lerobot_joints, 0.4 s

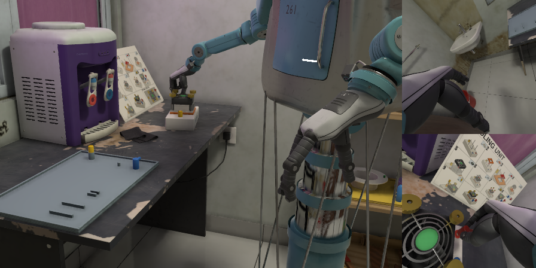R joints -38 42 44 65 57 -32 9, 115 -760 803, 0 0 -100, 52 -86 0, 4, tips 15 34 124, 16 61 125, 6 45 63. L joints -21 56 3 134 29 -63 38, 350 340 921, 0 0 -100, -100 0 0, 96, tips 15 12 123, 21 -106 124, 4 -106 125. Torso joints 380. Base. Camera 740 742 1163, -42 -86 -31, -90 43 2
{"right_j1.pos": -38.4, "right_j2.pos": 41.9, "right_j3.pos": 44.2, "right_j4.pos": 64.9, "right_j5.pos": 56.6, "right_j6.pos": -31.9, "right_j7.pos": 8.8, "right_grip.pos": 4, "right_thumb_x.pos": 15.3, "right_thumb_y.pos": 34.3, "right_thumb_z.pos": 124.0, "right_index_x.pos": 15.8, "right_index_y.pos": 61.4, "right_index_z.pos": 125.1, "right_middle_x.pos": 6.4, "right_middle_y.pos": 45.0, "right_middle_z.pos": 62.9, "left_j1.pos": -21.0, "left_j2.pos": 55.9, "left_j3.pos": 2.8, "left_j4.pos": 133.7, "left_j5.pos": 28.5, "left_j6.pos": -63.5, "left_j7.pos": 38.1, "left_grip.pos": 100, "left_thumb_x.pos": 15.2, "left_thumb_y.pos": 12.0, "left_thumb_z.pos": 123.1, "left_index_x.pos": 21.2, "left_index_y.pos": -105.6, "left_index_z.pos": 124.3, "left_middle_x.pos": 4.1, "left_middle_y.pos": -106.2, "left_middle_z.pos": 125.3, "t1.pos": 380.1, "forward.pos": 0.0, "left.pos": 0.0, "turn_left.pos": 0.0}

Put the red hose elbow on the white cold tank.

{"right_j1.pos": -37.1, "right_j2.pos": 42.0, "right_j3.pos": 43.1, "right_j4.pos": 63.1, "right_j5.pos": 57.1, "right_j6.pos": -30.9, "right_j7.pos": 7.5, "right_grip.pos": 0, "right_thumb_x.pos": 16.8, "right_thumb_y.pos": 45.9, "right_thumb_z.pos": 120.6, "right_index_x.pos": 17.5, "right_index_y.pos": 49.6, "right_index_z.pos": 121.4, "right_middle_x.pos": 6.4, "right_middle_y.pos": 45.1, "right_middle_z.pos": 62.9, "left_j1.pos": -21.0, "left_j2.pos": 55.9, "left_j3.pos": 2.8, "left_j4.pos": 133.7, "left_j5.pos": 28.5, "left_j6.pos": -63.5, "left_j7.pos": 38.1, "left_grip.pos": 100, "left_thumb_x.pos": 15.2, "left_thumb_y.pos": 11.9, "left_thumb_z.pos": 123.1, "left_index_x.pos": 21.2, "left_index_y.pos": -105.6, "left_index_z.pos": 124.3, "left_middle_x.pos": 4.1, "left_middle_y.pos": -106.2, "left_middle_z.pos": 125.3, "t1.pos": 380.1, "forward.pos": 0.0, "left.pos": 0.0, "turn_left.pos": 0.0}
